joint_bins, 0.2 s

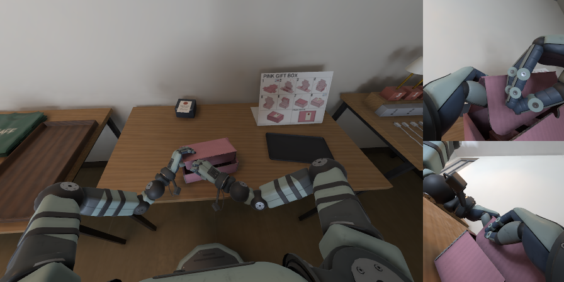R joints 71 37 51 118 -57 17 -128, 443 30 916, 53 63 -57, 37 43 82, 0, tips 12 34 104, 18 42 105, 3 41 105, -9 37 99. L joints 72 35 44 99 -72 11 -82, 510 26 927, 43 -85 -32, -63 -3 -77, 4, tips 10 -30 104, 17 -46 104, 7 -48 104, -11 -51 102. Torso joints 724. Base. Camera 131 -9 1454, 64 -7 -76, -11 -99 0

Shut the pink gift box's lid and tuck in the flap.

124 128 127 128 125 126 124 1 128 128 128 128 128 128 128 128 128 128 128 128 122 129 132 126 129 125 126 0 128 128 128 128 128 128 128 128 128 128 128 128 128 128 128 128
